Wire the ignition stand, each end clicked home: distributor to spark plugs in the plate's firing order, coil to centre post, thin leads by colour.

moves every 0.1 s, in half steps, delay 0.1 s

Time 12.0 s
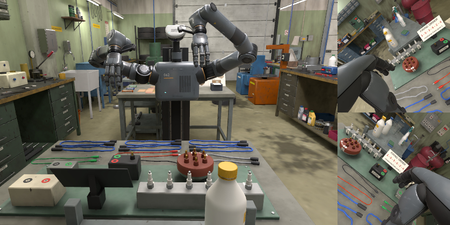C516 R441538513500600500504500400096t517487622i529606624m506607625r482607621e390515609 L533517513500600500496500600096t517513622i529394623m506393625r482393621e606509565

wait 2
Lr501511502
Lr504542495
Lr505564468
Lr504554450
Lr501527455
hold
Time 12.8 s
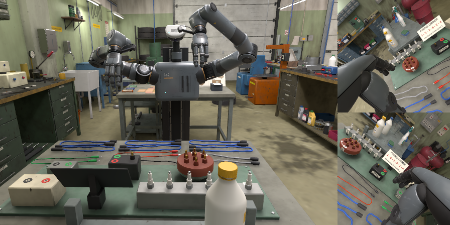C516 R441538513500600500503500400096t517487622i529606624m506607625r482607621e390515609 L533517512500600500496500600096t517513622i529394623m506393625r487455594e606509565

Lr500501492
Lr500500495
Lr500499496
Rr501490501
Rr504458495
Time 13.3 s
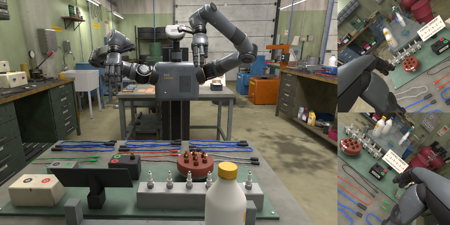C516 R441538513500600500503500400096t517487622i529606624m506607625r482607621e390515609 L533517512500600500496500600096t517513622i529394623m506393625r487461568e606509565

Rr505436468
Rr504446448
Rr501474452
hold
Rr500500492
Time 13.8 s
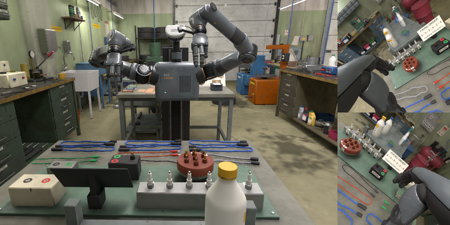C516 R441538513500600500503500400096t517487622i529606624m506607625r487540576e390515609 L533517512500600500496500600096t517513622i529394623m506393625r487460567e606509565

Rr500500497
R500496500 L500496500
R500488500e500488500 L500488500e500488500
R500474500e500472502 L500474500e500474500
R500462502e500462500 L500462502e500464500
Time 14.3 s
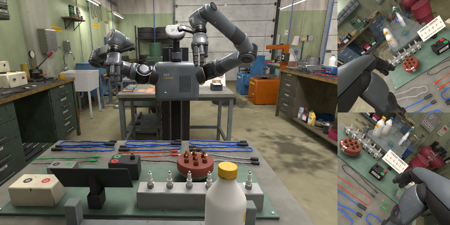C516 R441537512500600500504500400096t517487622i529606624m506607625r487540567e390515609 L533516512500600500496500600096t517513622i529394623m506393625r487460567e606508565

R500454502e499462496 L500454502e498458500
R500452500e499462494 L500452500e498456500
R500452500e499462496 L500454500e498456500
R500456500e500460498 L500458500e500458500
R500460500e500458500 L500458500e500458500
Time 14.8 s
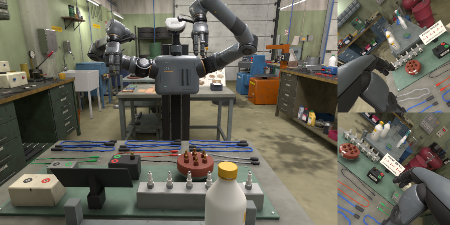C516 R441525513500600500504500400096t517487622i529606624m506607625r487540567e390504608 L533504512500600500496500600096t517513622i529394623m506393625r487460567e606497565

R500458500e500458500 L500458500e500458500
R500458500e500458500 L500458502e500460500
R500458500e500458500 L500458502e500460500
R500462500e500458502 L500462500e502460500
R500460500e500456502 L500460500e500458500
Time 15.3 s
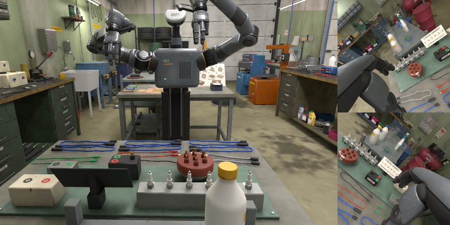C516 R441514512500600500504500400096t517487622i529606624m506607625r487540567e390493608 L533492513500600500496500600096t517513622i529394623m506393625r487460567e606485565

R500458500e500458500 L500458500e500458500
R500456502e500460500 L500458500e500458500
R500458502e500458500 L500460500e500458500
R500460500e500456500 L500460500e500458500
R500464500e501454504 L500464500e502460500
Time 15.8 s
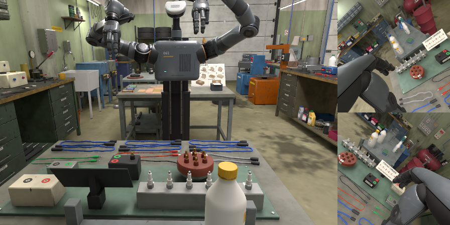C516 R441502513500600500503500400096t517487622i529606624m506607625r487540567e390482608 L533481512500600500496500600096t517513622i529394623m506393625r487460567e606474565

R500474500e502456508 L500472500e504466501
R500486500e501474506 L502486502
hold
hold
hold
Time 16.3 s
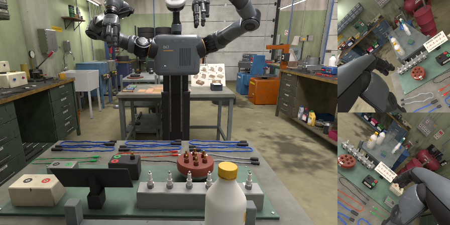C516 R441497513500600500503500400096t517487622i529606623m506607625r487540567e390473610 L533476513500600500496500600096t517513622i529394623m506393625r487460567e607467566

hold
L498498500
B500500495
B500500481
B500500462
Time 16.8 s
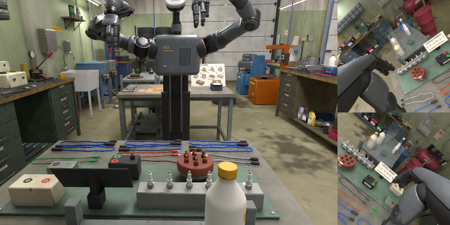C516 R441497513500600500503500400096t517487622i529606623m506607625r487540567e390474610 L532475512500600500497500600096t517513622i529394623m506393625r487460567e606467565

R496500501 B500500445
R493500504 L490498502 B500500436
R493500504 B500500435
B500500440
B500500451
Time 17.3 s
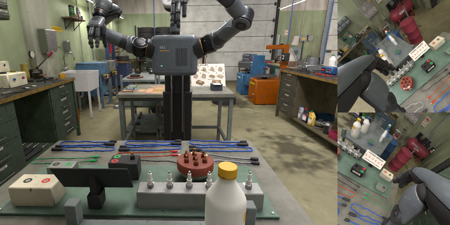C516 R417497529500600500484500401096t517487622i529606623m506607625r487540567e386473634 L507475511500600500516500599096t517513622i529394623m506393625r487460567e590467549

L508500498 B500500467
B500500486
R505500497 L505500497 B506500499
B518500503
B533500502
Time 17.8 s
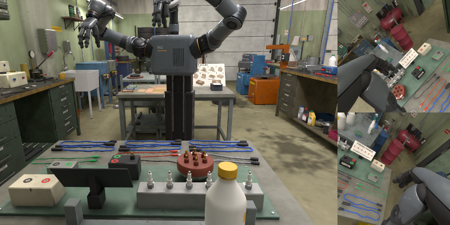C516 R406496540500600500474500404096t517487622i529606623m506607625r487540567e386473647 L493475512500600500526500596096t517513622i529394623m506393625r487460567e579467540

B544500500
L494508483 B552500499
B557500499
B558500499
R503496504 B554500500
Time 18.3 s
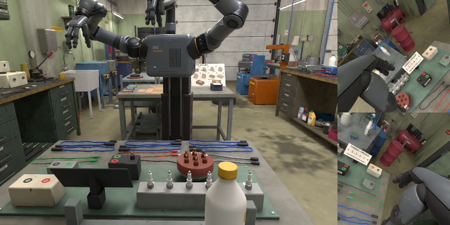C516 R399497515500600500474500403096t517487622i529606623m506607625r487540567e380474623 L487476488500600500526500597096t517513622i529394623m506393625r487460567e573467517

B546500500
B536500500
B523500499
B510500501
B502500511
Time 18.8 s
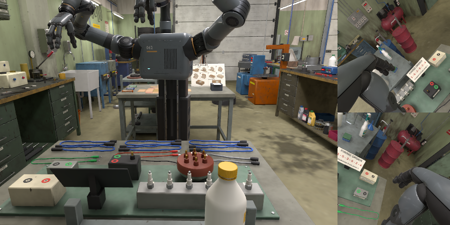C516 R393497492500600501474501403096t517487622i529606623m506607625r487540567e374474601 L481476465500600501526499597096t517513622i529394623m506393625r487460567e567467495

B499500529
R505498503 B499500547
R507502492 L507502494 B500500556
B500500554
B500500542
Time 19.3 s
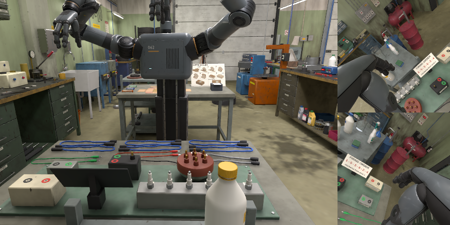C516 R406496482500600500485500401096t517487622i529606623m506607625r487540567e373474586 L496475466500600500515500599096t517513622i529394623m506393625r487460567e578467504

B500500523
R494496509
R491498506 L491498504
hold
hold
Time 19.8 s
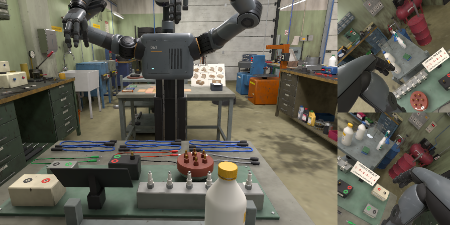C516 R416496475500600500493500400096t517487622i529606623m506607625r487540567e375474576 L507475466499600500507500600096t517513622i529394623m506393625r487460567e586467511

hold
hold
L501498504
hold
hold
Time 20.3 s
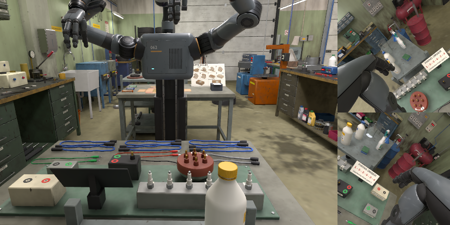C516 R416496475500600500493500400096t517487622i529606623m506607625r487540567e375474576 L507476465499600500507500600096t517513622i529394623m506393625r487460567e585467510

R500498498t500501500
R495490495494502499500t500506502i499494501m500494500
R485486489485506497500t500511502i499489501m500488500
R470516476478508494500t500514502i499489501m500488500
R454552467474508493500t500511500i499488500m500488500
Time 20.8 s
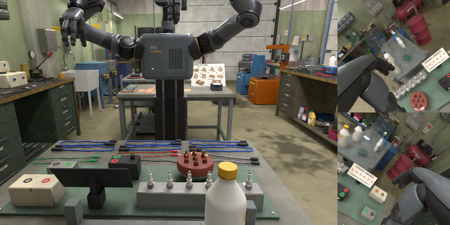C516 R414495473501600495491495401092t517492623i528600625m506602625r487540567e375472579 L507476465500600500507500600096t517513622i529394623m506393625r487460567e585467510

R446578468476506493500t500509499i499488500m500488500
R444590477478500492500t500509499i499489500m500488500
R446594495482494492500t500512500i499489500m500488500
R446594515484490491500t500513500i499488500m500488500
R448588535488486490500t500511500i499488500m500488500
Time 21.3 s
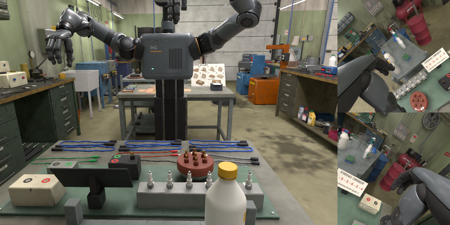C516 R401515466508597476488477403057t517509623i527582625m506583625r487540567e382462590 L507476465500600500507500600096t517513622i529394623m506393625r487460567e585467510

R451586549490482492500t500510500i499488500m500488500
R455580556492478493500t500509500i499494500m500495500
R457576560494476493500t500507500i500496500m500495500
R460574562496472493500t500506499i500495499m500495499r500500499
R462572561497468495500t499500500i500499500m500498500r500500501
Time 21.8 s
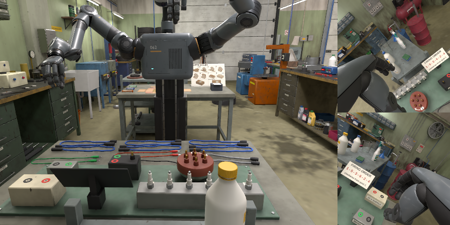C516 R388537480519593470503469405028t517524624i525568625m506569625r487540567e388454593 L507475465500600500507500600096t517513622i529394623m506393625r487460567e585467510

R461568557499466494500t500503499i500498499m500498499r500501500
R461564547499464494500t500500501i500502500m500501500r500500501
R463560538501462494500i500501500
R467552529501464494500
R474542522501474496500
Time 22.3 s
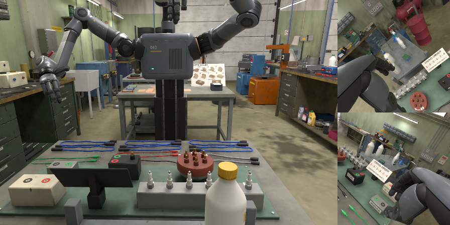C516 R378555495533592477531466411023t517527624i525567624m506566624r487540567e382461584 L507475465500600500507500600096t517513622i529394623m506393625r487460567e585467510

R481532516500486498500
R489518508500494500500
R498504502
hold
hold
